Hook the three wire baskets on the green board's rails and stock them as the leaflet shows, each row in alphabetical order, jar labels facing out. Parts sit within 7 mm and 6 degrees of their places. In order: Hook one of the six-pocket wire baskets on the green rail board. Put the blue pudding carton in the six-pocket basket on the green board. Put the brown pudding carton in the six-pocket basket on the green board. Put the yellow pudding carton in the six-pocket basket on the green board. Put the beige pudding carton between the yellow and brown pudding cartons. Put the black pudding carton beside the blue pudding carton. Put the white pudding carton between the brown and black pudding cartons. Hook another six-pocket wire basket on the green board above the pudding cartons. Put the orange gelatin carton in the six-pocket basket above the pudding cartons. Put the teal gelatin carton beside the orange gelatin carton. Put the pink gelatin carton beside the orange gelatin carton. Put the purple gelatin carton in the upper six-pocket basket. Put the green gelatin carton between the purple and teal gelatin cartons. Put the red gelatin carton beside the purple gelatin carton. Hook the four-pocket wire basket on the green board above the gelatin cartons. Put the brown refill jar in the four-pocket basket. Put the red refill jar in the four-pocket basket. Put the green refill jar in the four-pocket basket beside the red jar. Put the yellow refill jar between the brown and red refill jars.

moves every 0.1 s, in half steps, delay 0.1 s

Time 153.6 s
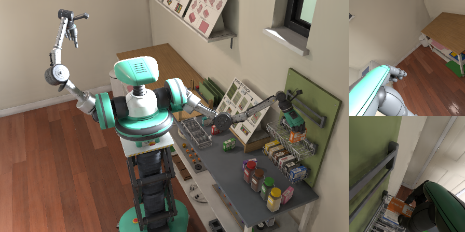C536 R657778594528595513539501408012t516528625i516565626m507545563r490543556l478542551e557770610 L349681691500600500532500405096t515512623i521394624m504394625r487393622l472396602e347685601

R521532510498496504500
R515540508
R508548505500498502500
R502550500
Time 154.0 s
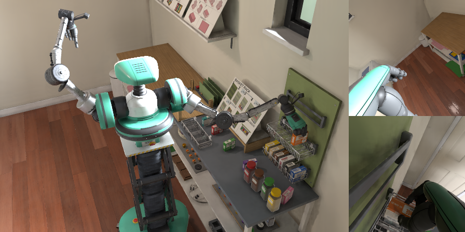C536 R661785596526596512540501409012t516528625i516565626m507545563r490543556l478542551e558770612 L349681691500600500532500405096t515512623i521394624m504394625r487393622l472396602e347685601

R498546498
R498538500
R500530500
R500522500
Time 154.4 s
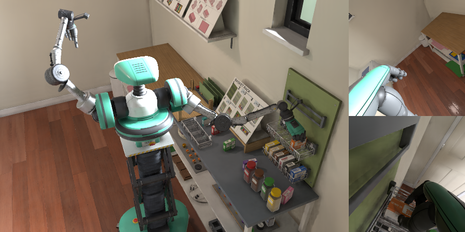C536 R661795596526596513541501409012t516528625i516565626m507545563r490543556l478542551e556774613 L349681691500600500532500405096t515512623i521394624m504394625r487393622l472396602e347685601

Rt501517495
R498502500
hold
hold
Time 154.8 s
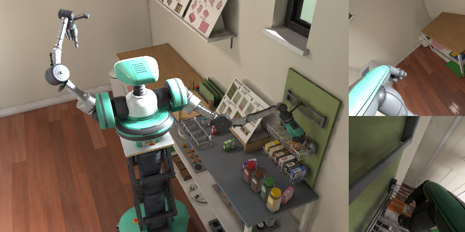C536 R660797596526596513541501409012t516528625i516565626m507545563r490543556l478542551e555775613 L349681691500600500532500405096t515512623i521394624m504394625r487393622l472396602e347685601

R500498500t501513497i502486496
Rt500504499i500495499
Rt500499500i500501500
Rt500499500i500501500
Rt500499500i500502500
